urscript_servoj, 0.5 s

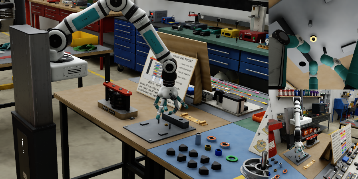R joints 42 50 95 1 35 -141, 478 -369 72, 0 1 -100, -15 99 1, 29, tips 0 -23 132, 112 -36 129, 13 18 133, -13 18 132, -113 -36 129. Torso joints 839. Base. Camera -803 -1834 817, 56 77 -31, 81 -59 2
servoj([0.7266, 0.8725, 1.6622, 0.0123, 0.6173, -2.4611])
rq_move(208)
set_thumb([0.000, -0.023, 0.132])
set_index([0.112, -0.036, 0.129])
set_middle([0.013, 0.018, 0.133])
set_ring([-0.013, 0.018, 0.132])
set_little([-0.113, -0.036, 0.129])
set_torso([0.839])
set_base([0.000, 0.000, 0.0000])

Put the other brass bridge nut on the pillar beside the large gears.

servoj([0.7248, 0.9165, 1.6483, -0.0011, 0.5794, -2.4569])
set_base([0.000, 0.000, 0.0002])
